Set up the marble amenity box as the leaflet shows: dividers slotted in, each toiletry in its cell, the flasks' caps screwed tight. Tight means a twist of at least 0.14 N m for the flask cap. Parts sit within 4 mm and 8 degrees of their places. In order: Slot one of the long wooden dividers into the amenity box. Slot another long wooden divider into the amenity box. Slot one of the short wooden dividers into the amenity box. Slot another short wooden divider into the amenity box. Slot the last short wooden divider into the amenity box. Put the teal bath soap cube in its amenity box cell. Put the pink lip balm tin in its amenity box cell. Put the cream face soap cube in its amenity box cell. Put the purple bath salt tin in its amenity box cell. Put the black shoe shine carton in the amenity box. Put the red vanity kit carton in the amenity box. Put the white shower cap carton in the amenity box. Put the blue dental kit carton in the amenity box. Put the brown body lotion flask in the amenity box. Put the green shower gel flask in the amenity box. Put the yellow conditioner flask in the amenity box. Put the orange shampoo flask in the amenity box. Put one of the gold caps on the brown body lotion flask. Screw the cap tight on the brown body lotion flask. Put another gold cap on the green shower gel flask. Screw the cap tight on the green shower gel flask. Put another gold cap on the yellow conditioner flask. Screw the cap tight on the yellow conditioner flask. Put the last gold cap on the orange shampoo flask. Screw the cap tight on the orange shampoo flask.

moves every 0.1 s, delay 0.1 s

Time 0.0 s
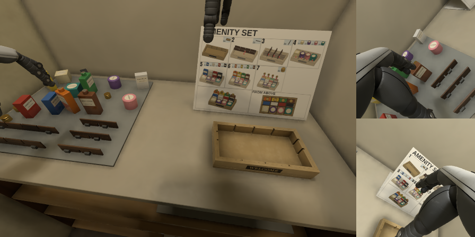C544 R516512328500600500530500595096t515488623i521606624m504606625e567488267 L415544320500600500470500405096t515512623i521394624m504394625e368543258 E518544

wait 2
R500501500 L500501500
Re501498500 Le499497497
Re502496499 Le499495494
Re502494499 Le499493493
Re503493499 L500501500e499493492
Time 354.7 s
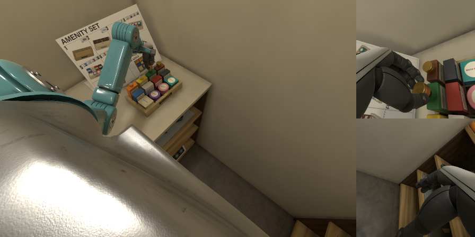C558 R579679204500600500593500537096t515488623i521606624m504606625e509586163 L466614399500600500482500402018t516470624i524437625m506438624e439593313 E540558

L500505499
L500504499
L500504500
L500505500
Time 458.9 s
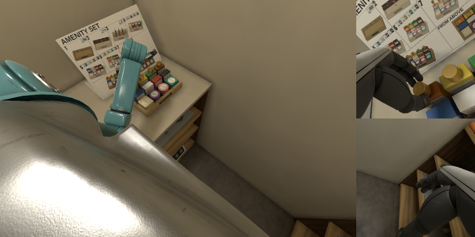C558 R579679204500600500593500537096t515488623i521606624m504606625e514585157 L446619376501600500588499452028t515475625i523431625m506432625e452601300 E540558

hold
hold
L501500501499502500500t500495500i500502500m500503500
L501500500499505500500t500493500i500504500m500505500
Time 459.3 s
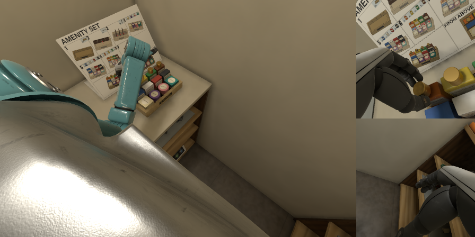C558 R579679204500600500593500537096t515488623i521606624m504606625e514585157 L446619376501600499589499454028t515475625i523432625m506432625e452601301 E540558

L501500500500511500500i500505500m500505500
L501500500500518500500t500498499i500505500m500501500
L500500500500533500500t500493498i500502500m500503499
L500500500500548499500t501483495i499505498m500507497e456499477
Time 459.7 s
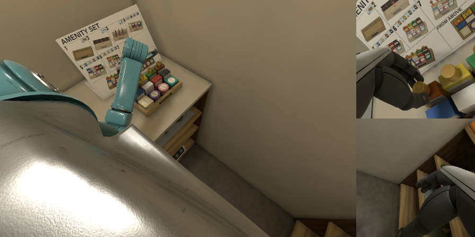C558 R579679204500600500593500537096t515488623i521606624m504606625e514585157 L447619377501600498577499436021t515471625i524435626m506435626e446602297 E540558

L499500499501556499500t502476491i499509496m500511495
L499500500501558499500t502475491i499511496m500512495
L499500500500558498500t501476491
L500500500500558498500i498512497m499513495
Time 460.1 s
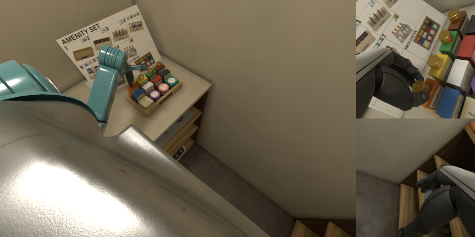C558 R579679204500600500593500537096t515488623i521606624m504606625e514585158 L447619377500600498509499400017t517468624i524435625m506436625e424597290 E540558

L499500500500558498500t500475491
L499500500500558498500e464471518
L499500501500557498500t500476491m500512495
L500500502500557498500t500478491i498511496m500511495
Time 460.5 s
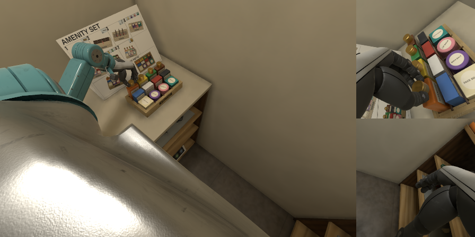C558 R579679204500600500593500537096t515488623i521606624m504606625e514585158 L447619376500600498433499426016t516467624i524436625m505436625e409586296 E540558

L500500501500557498500t500480493i498510497m501510496e495473542
L500500501500558498500t500481493i498509497
L500500501501558499500
L500500501501554499500t499481493
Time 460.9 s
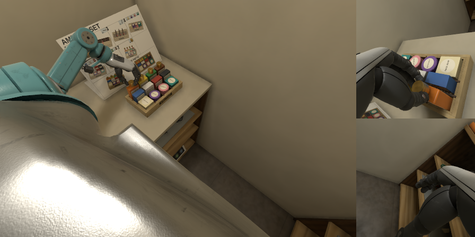C558 R579679204500600500593500537096t515488623i521606624m504606625e514585158 L447619377501600498400501500017t516468624i524436625m507436625e409574315 E540558

L500499501500534499500t499480493
L500499500500513500500
Lt500479493
hold
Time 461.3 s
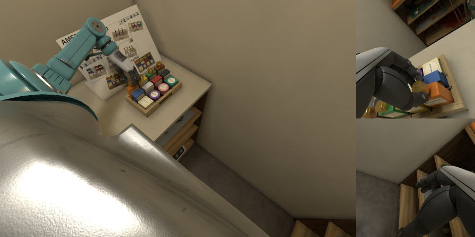C558 R579679204500600500593500537096t515488623i521606624m504606625e514585157 L446619377501600499408501540017t516468624i524436625m507436625e413570322 E540558

hold
hold
L500500500500498500500t500484495i499507498m499508497
L500500500500493500500t500495498i500502499m500503499
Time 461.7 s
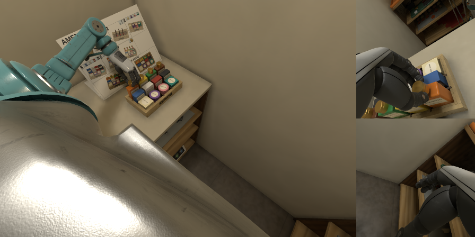C558 R579679204500600500593500537096t515488623i521606624m504606625e514585157 L446619377500600499408501539017t516468624i524436625m507436625e412570322 E540558

L500500500500476500500t500501500i500499500m500499500
L500500500500459500500t500501500i500499500
L500500499500449501500t500501500i500498500m500498500e486524457
L500500500500447501500t501502500i500497500m500498500
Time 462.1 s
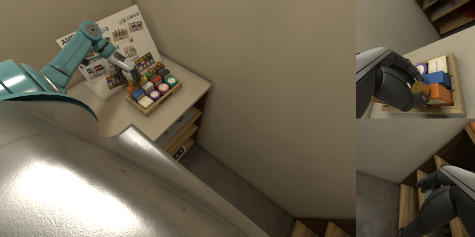C558 R579679204500600500593500537096t515488623i521606624m504606625e514585158 L447619377500600499400500499022t515471625i524434625m506434626e407576310 E540558

L500500500500447500500t501503500i499496500m500497500
L500500500500448500500
L500500500500448500500i500501500e511524469
L501499500500447500500t500501500
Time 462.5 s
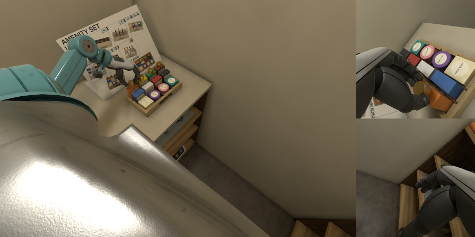C558 R579679204500600500593500537096t515488623i521606624m504606625e514585158 L446619377500600499428499431028t516474625i523430625m506431626e408586294 E540558

L501500500499447500500
L501500500499447500500t499501500e537526491
L501500500500447501500
L501500500499448501500i500499500
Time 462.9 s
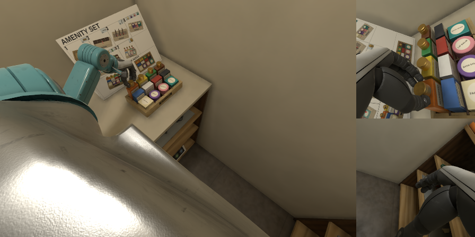C558 R579679204500600500593500537096t515488623i521606624m504606625e514585158 L446619377501600499496499400028t515474625i524432625m506431626e422596290 E540558

L501501500499448501500
L501501500499447501500
L502501500499447502500
L502500500498451502500
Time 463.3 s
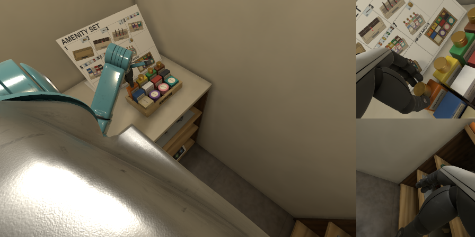C558 R579679204500600500593500537096t515488623i521606624m504606625e514585158 L446619377502600500566499425029t515475625i524431625m506431626e442601297 E540558

L502500500498469501500
L502500500499488501500e516499508
hold
hold
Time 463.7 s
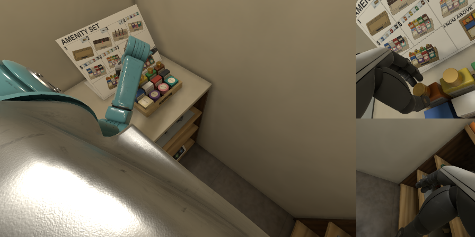C558 R579679204500600500593500537096t515488623i521606624m504606625e514585157 L447619377501600499589499454029t515475625i524431625m506431626e451601301 E540558

hold
L501501500499502500500t500494500i500504500m500506500
L501501499500505500500
L501500499500511500500t500495500i500504500m500506500
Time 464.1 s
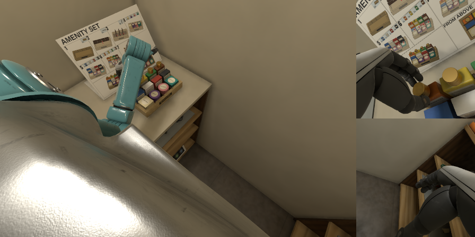C558 R579679204500600500593500537096t515488623i521606624m504606625e514585157 L447619377501600499588499452023t515472625i524433625m506434626e450601301 E540558

L501500499500518500500t500500499i500505500m500501499
L500501500500533499500t501490497i500503499m500506497
L499501499500548499500t501480494i499507498m499510496
L499500499500556499500t502473490i498510496m499512495e446493477
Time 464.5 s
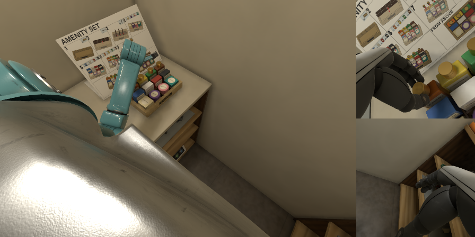C558 R579679204500600500593500537096t515488623i521606624m504606625e514585157 L447619376500600498565499424019t516470624i524436625m506437625e440601294 E540558

L500500500500558499500t501475491
L500500500500558498500i498511496m500513495
L500500500500558498500
L499500500501558498500
